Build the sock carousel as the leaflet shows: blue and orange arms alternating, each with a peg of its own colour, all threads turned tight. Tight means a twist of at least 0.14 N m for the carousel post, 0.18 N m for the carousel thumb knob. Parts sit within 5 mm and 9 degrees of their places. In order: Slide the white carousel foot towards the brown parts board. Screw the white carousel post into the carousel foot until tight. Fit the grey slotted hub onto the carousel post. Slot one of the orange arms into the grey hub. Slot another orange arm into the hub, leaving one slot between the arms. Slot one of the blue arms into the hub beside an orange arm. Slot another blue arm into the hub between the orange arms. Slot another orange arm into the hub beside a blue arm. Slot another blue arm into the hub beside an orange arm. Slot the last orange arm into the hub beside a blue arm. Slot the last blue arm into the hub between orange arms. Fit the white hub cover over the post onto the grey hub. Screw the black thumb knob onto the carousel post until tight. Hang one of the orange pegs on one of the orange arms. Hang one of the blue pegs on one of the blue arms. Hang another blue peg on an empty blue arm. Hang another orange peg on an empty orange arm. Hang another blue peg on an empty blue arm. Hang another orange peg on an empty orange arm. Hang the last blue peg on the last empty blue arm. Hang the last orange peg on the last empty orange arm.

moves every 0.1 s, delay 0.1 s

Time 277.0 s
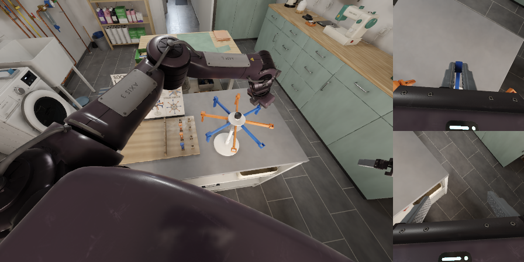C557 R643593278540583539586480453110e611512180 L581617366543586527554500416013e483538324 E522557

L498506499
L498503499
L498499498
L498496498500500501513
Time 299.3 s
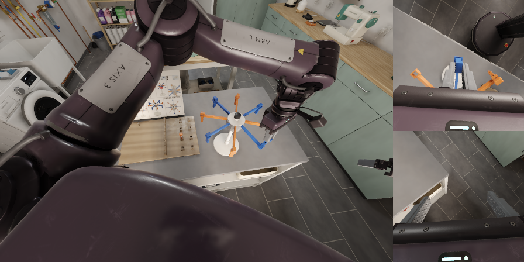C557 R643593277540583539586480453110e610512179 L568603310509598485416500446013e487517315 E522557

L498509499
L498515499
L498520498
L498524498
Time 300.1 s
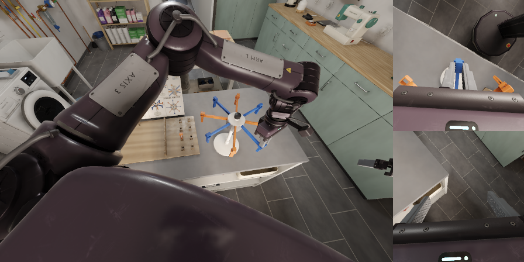C557 R643593277540583539586480453110e610512179 L568617310509598485416500446013e489525317 E522557

L498511498
L497511498
hold
L497507499
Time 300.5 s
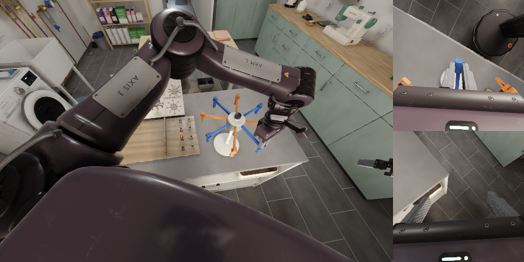C557 R643593277540583539586480453110e611512180 L569618310510598486416501446013e490526317 E522557

L497503499
L497500499
L497497499500500500513
L497497499
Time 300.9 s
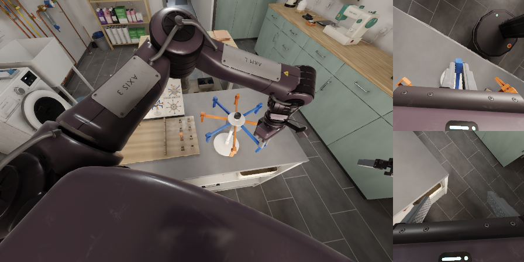C557 R643593277540583539586480453110e610512179 L568617310509598485416500446013e488525317 E522557

hold
hold
hold
hold
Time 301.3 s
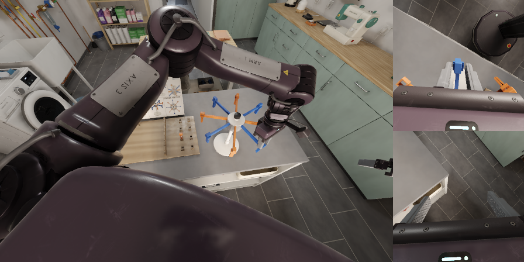C557 R643593277540583539586480453110e610512179 L568617310510598485416500446026e488525317 E522557

hold
hold
L497499499
hold
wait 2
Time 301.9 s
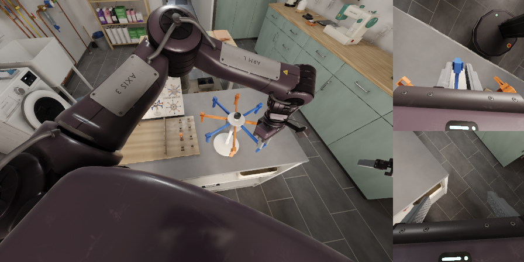C557 R643593277540583539586480453110e610512179 L567617310510598485416500446026e488525317 E522557

hold
L498491500e503493496
L495483501500500500503
L483481506500497500500
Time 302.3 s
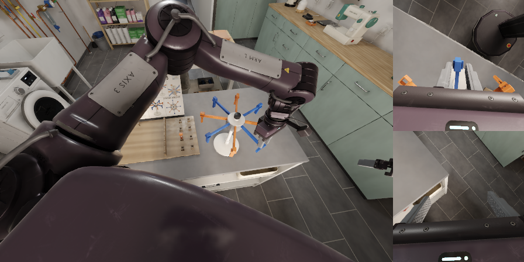C557 R643593277540583539586480453110e610512179 L567614310510598485416500446026e488523317 E522557

L468483512500494500500
L453485519501490499500
L443489524501486499500
L439493526500483498500e438497515
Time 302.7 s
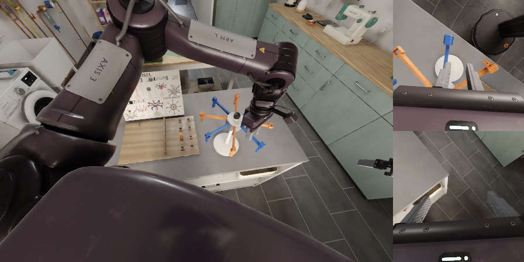C557 R643593277540583539586480453110e610512179 L552607317512599488423501436029e473519323 E522557

L440495526500482498500e437499509
L441498525500481498500e437504504
L441502525500480498500e437508499
L442508525500479497500e439511493
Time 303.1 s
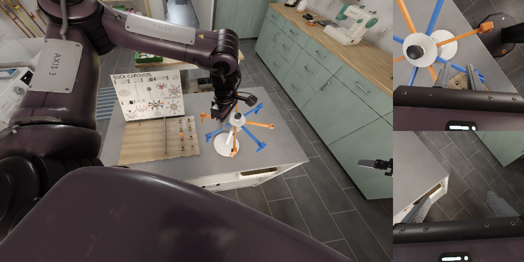C557 R643593277540583539586480453110e611512179 L526606329519598492444504417029e444519327 E522557

L442515525499479497500
L446523523498479497500
L450531522498480497500
L456540519499481496500
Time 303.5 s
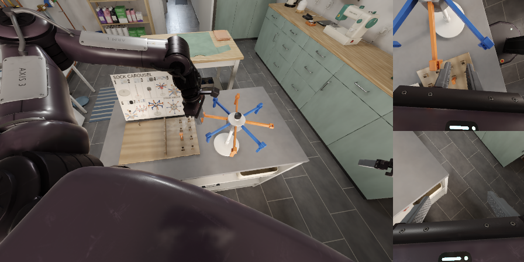C557 R644593277540583539586480453110e611512179 L502614340525597497474504403029e418526323 E522557

L460547517499481496500
L464551515498483496500e479523488
L468551514498485496500e486520491
L473546512499488497500e492516495
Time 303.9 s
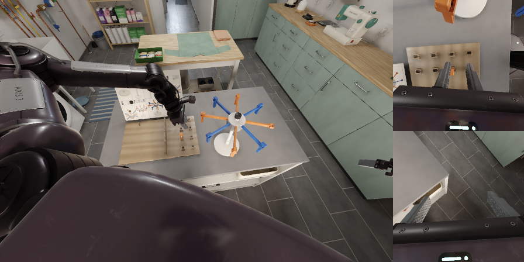C557 R644593277540583539586480453110e611512179 L485635348531595502502502400029e403537316 E522557

L478539509499491498500
L485528506500495499500
L491516503500497499500
L496506500
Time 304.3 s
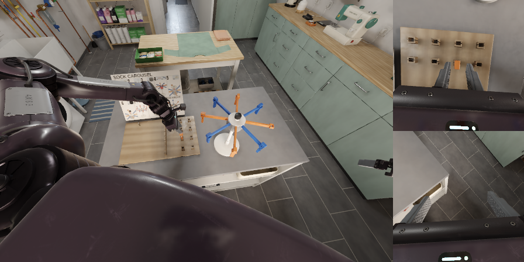C557 R644593277540583539586480453110e611512179 L477651352533594505513500401029e401544314 E522557

L499501499
hold
hold
hold
hold
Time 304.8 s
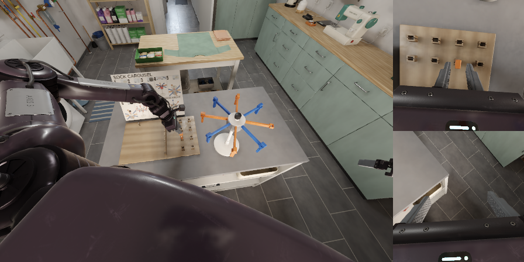C557 R644593277540583539586480453110e611512179 L477652352534594505514500401029e401545314 E522557

L500499499
hold
L500499498
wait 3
L499507500
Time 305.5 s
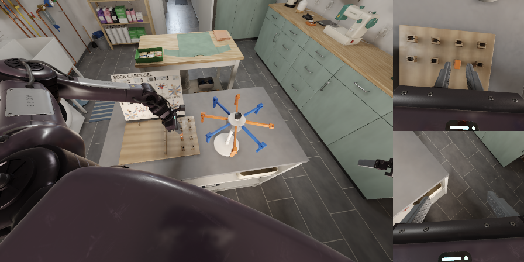C557 R644593277540583539586480453110e611512179 L477652352534594505514500401029e401545314 E522557

L499516500
L499521500
L499521500e508514505
L500515500e504512502
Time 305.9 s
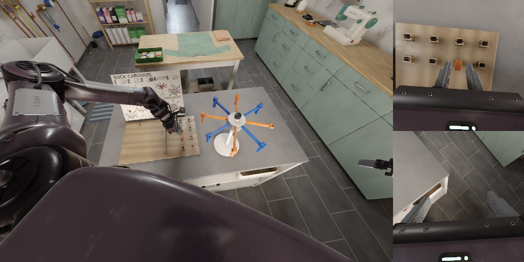C557 R644593277540583539586480453110e611511179 L477659352534594505514500401029e403549316 E522557

L499509499e503507502
L499503499e504502503
Le503501502
hold
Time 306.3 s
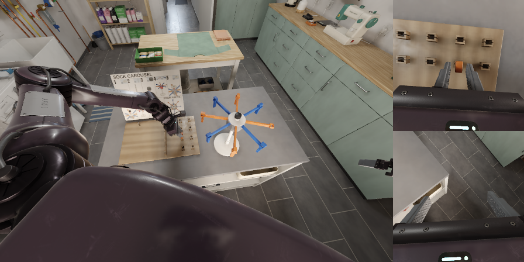C557 R644593277540583539586480453110e611512179 L477663352534594505514500401029e404550316 E522557

L499500499500500500471
hold
L500500499
hold
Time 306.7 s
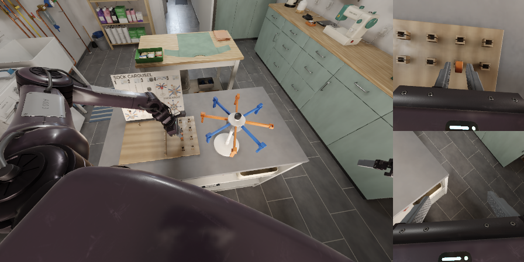C557 R644594277540583539586480453110e611512179 L477663352534594505514500401029e404551316 E522557

L499500499
hold
hold
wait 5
L499491499
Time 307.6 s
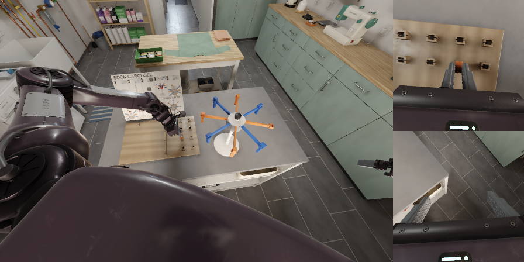C557 R644594277540583539586480453110e611512179 L477663352534594505514500401013e404551316 E522557

L499480498
L504465496500501500500
L510453492500502500500
Re502503502 L516446487500503500500e495482496
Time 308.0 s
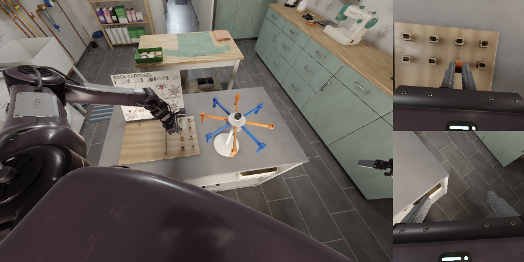C557 R644593277540583539586480453110e611512179 L478652351534594505513500401013e400546313 E522557

L521444484500503500500e500480499
L524444483500504500500e504482502
L526445482500505500500
L529446481499505501500
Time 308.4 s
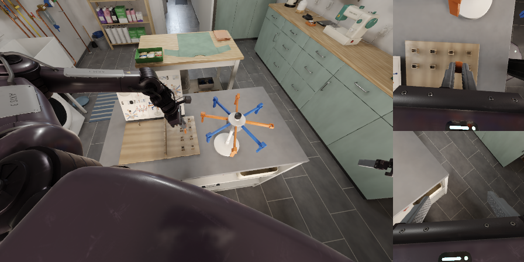C557 R644593277540583539586480453110e611512179 L486630346534594504509501400013e399540313 E522557

L531448481499505500500
L536451482500505500500
L541455483500506500500
L547462486500506500500e541476519
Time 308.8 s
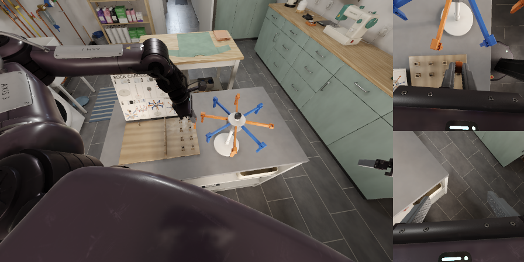C557 R644593277540583539586480453110e611512179 L500608338534594501501500400013e406532317 E522557

L553470489499505500500e548477519
L558479492499505499500e554482517
L560488494500506499500
L561495497501506499500
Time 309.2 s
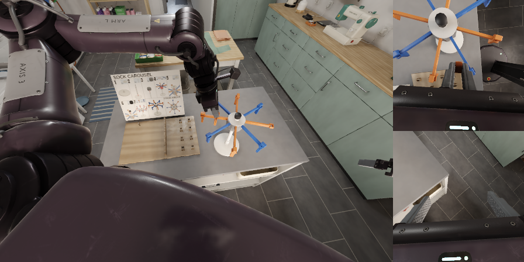C557 R644593277540583539586480453110e611512179 L523594333533594497493500400013e426522325 E522557

L560500500500505499500
L560504501500504499500e563500501
L560506502501504499500e564500495
L560507504501504499500e564504489
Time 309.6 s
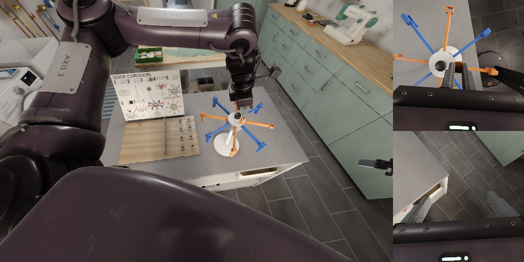C557 R643593277540583539586480453110e611512179 L551594332533594494485499401013e453520328 E522557

L558508504500504499500e562508484
L550508503501503499500e557508480
L541506503501502499500
L527504503
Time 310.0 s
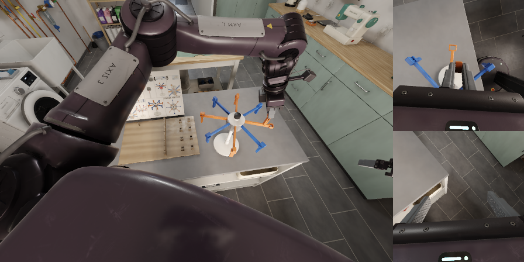C557 R643593277540583539586480453110e610512179 L579598333533594492479499402013e485523318 E522557

L514502502
L504500502
hold
hold
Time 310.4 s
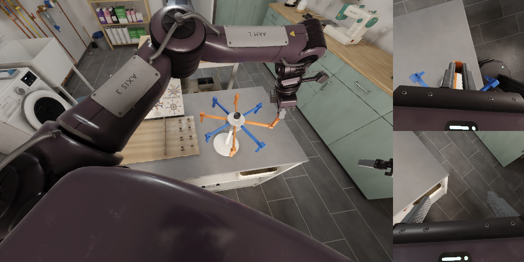C557 R643593277540583539586480453110e610512179 L586599334533594492478500402013e490525316 E522557

L498500499
hold
L498501499
L497503501
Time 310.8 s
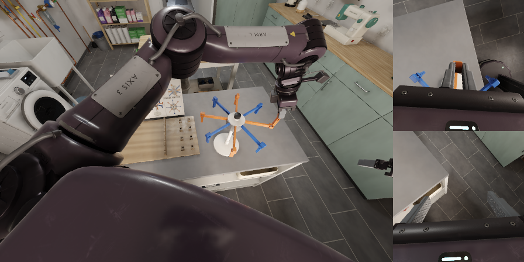C557 R643593277540583539586480453110e610512179 L586599335533594492478500402013e490525316 E522557

L496504501500499500500
L497504500
L498507499
L498509499
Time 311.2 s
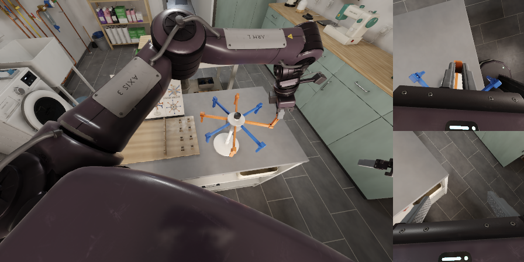C557 R643593277540583539586480453110e610512179 L586601335533594493479500402013e490526316 E522557

L498506499
hold
hold
hold
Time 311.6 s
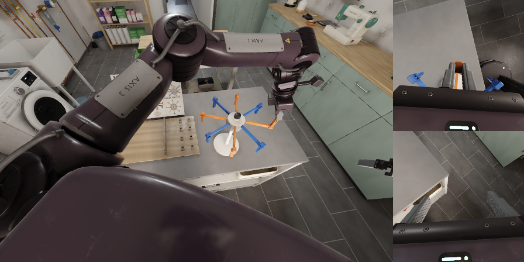C557 R643593277540583539586480453110e610512179 L586603335534594493479500402013e490527317 E522557

L498505498500500500500
L498510497
L498516497
L498521497
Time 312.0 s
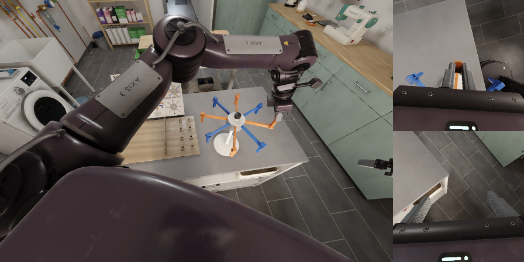C557 R643593277540583539586480453110e611512179 L586605335534594493479500402013e490528317 E522557

L498526498
L499527498
L499525499
L498520498
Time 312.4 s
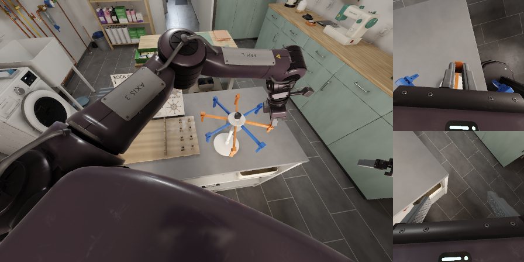C557 R643593277540583539586480453110e611512179 L586614335534594493479500402013e491533318 E522557

L498516498
L498513498
L498511498
hold
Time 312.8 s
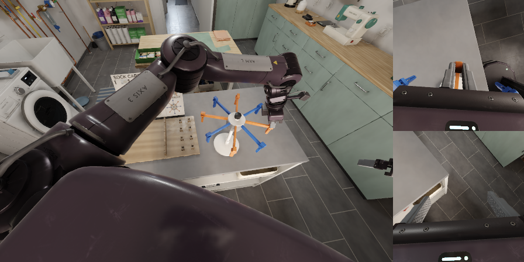C557 R643593277540583539586480453110e611512180 L586617335534594493479501402013e491535318 E522557

L498507498
L498503498
L497500499
L497497498500500500513
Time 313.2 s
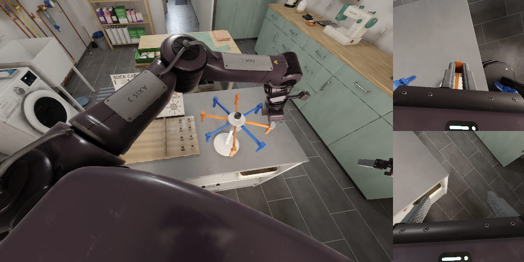C557 R643593277540583539586480453110e611512180 L586617335534594493479500402013e491535318 E522557

L497497498
hold
hold
hold
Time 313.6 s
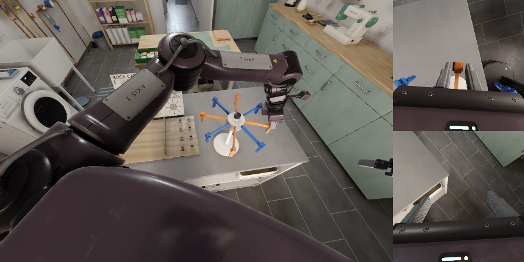C557 R643593277540583539586480453110e610512179 L585616335534594493479500402026e490535318 E522557

hold
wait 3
L497499499
hold
hold
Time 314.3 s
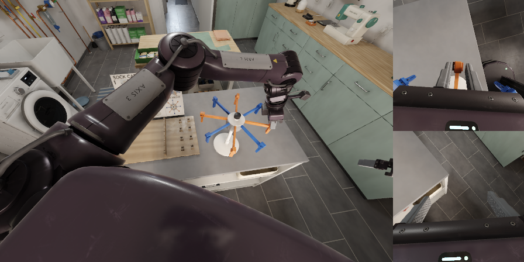C557 R643593277540583539586480453110e610512179 L585616335534594493479500402026e490535318 E522557

hold
L498491499
L498481498
L498469491e501481496
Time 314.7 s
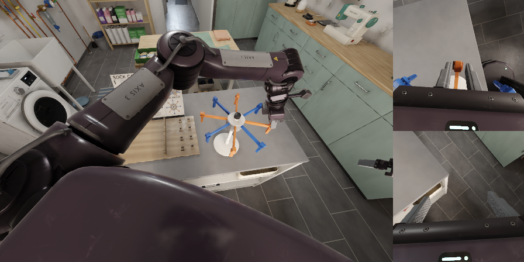C557 R643593277540583539586480453110e610512179 L585613335534594493479500402026e489534318 E522557

L497462480500500500534
L496460469
L496464461
L496471463
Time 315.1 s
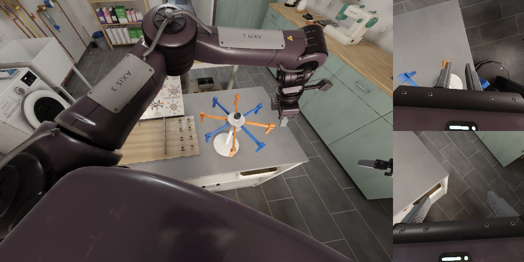C557 R643593277540583539586480453110e610512179 L584596322534594493479501402026e486523318 E522557

L497478469
L498485479
L498491488
L498496494
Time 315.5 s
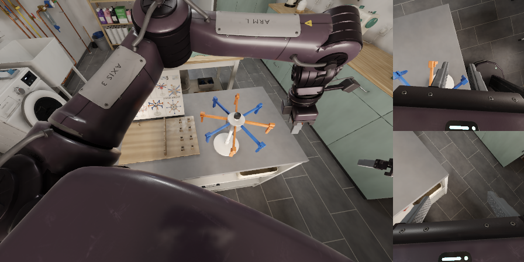C557 R643593277540583539586480453110e610512179 L584589313534594493479501402044e485520317 E522557

hold
hold
hold
hold
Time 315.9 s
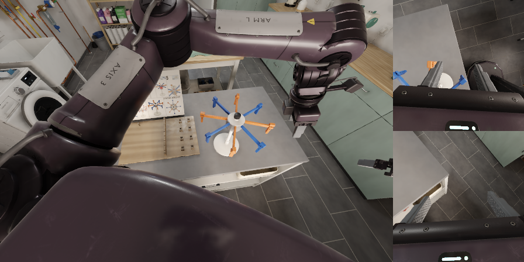C557 R643593277540583539586480453110e610512179 L584588312534594493479500402060e485519317 E522557

hold
hold
hold
hold
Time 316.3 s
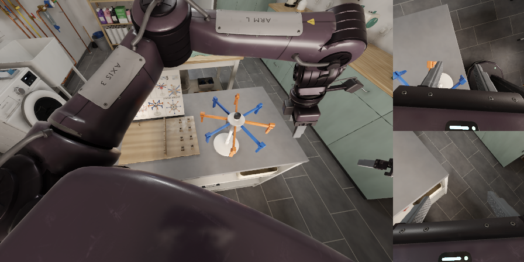C557 R643593277540583539586480453110e610512179 L584588312534594493479500402060e485519317 E522557

done
